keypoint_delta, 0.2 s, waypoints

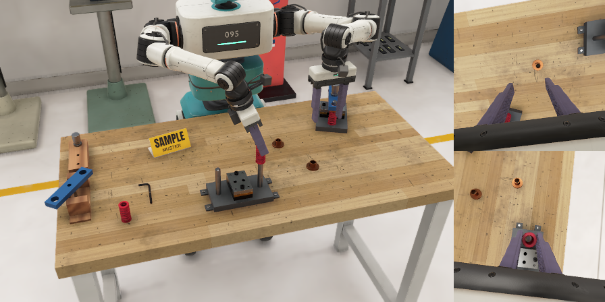R 88 809 1111, 34 94 9, 24 0 -97, 28. L 296 789 1244, 0 100 0, -97 0 -25, 68. Base. Camera 976, -1 59 80, 100 1 0

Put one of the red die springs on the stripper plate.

R500513500502500494498500506 L500500500 B500500500
